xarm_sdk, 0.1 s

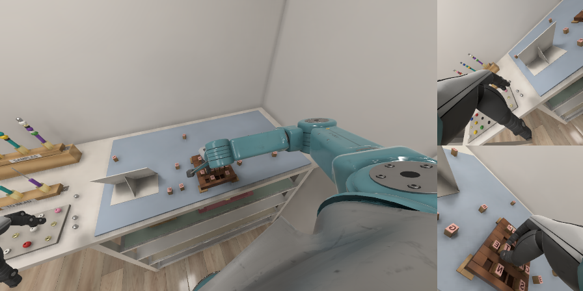R 448 -215 65, 1 0 -100, 96 -28 1, 5, tips 15 32 124, 16 59 126, 6 44 63. L 427 256 160, 0 0 -100, -98 20 0, 96, tips 15 12 123, 21 -106 124, 4 -106 125. Base. Head -35 45. Camera 126 -47 552, 58 -41 -71, -57 -82 0
right.set_servo_cartesian([447.7, -215.2, 64.5, 179.2, 0.1, 73.8])
right.set_gripper_position(42)
right.move_thumb(15.0, 31.8, 123.9)
right.move_index(15.6, 59.1, 125.6)
right.move_middle(6.4, 44.1, 63.3)
left.set_servo_cartesian([427.5, 256.1, 160.4, 179.8, 0.2, -101.6])
left.set_gripper_position(850)
left.move_thumb(15.1, 12.0, 123.1)
left.move_index(21.2, -105.7, 124.2)
left.move_middle(4.1, -106.2, 125.3)
base.move(0.0, 0.0, 0.0)
head.move(-35.0, 45.0)

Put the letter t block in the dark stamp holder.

right.set_servo_cartesian([448.5, -215.8, 56.5, 179.2, 0.1, 73.8])
right.set_gripper_position(0)
right.move_thumb(17.1, 48.1, 119.1)
right.move_index(18.9, 43.7, 120.3)
right.move_middle(6.3, 44.1, 63.1)
base.move(0.2, -0.3, 0.0)
head.move(-34.9, 45.0)
